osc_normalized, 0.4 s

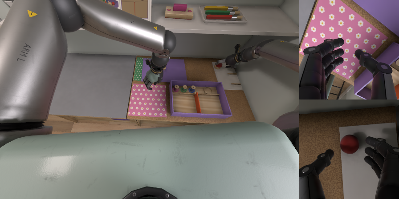R 675 -615 70, 53 -6 -84, -12 -99 0, 65, tips 0 -42 145, 23 41 147, 0 41 147, -23 41 147. L 480 -47 123, 10 12 -99, 39 -92 -7, 22, tips 0 21 145, 23 -19 146, 0 -19 146, -23 -19 146. Base. Head -4 64. Camera 117 -7 651, 44 -3 -90, -6 -100 0

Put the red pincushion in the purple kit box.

[0.049, -0.008, -0.073, 0.000, 0.000, 0.000, -0.09, 0.000, 0.000, 0.000, 0.000, 0.000, 0.000, 0.000, 0.000, 0.000, 0.000, 0.000, 0.000, 0.000, 0.000, 0.000, 0.000, 0.000, 0.000, 0.65, 0.000, 0.000, 0.000, 0.000, 0.000, 0.000, 0.000, 0.000, 0.000, 0.000, 0.000, 0.000, 0.000, 0.000, 0.000, 0.000, 0.000]
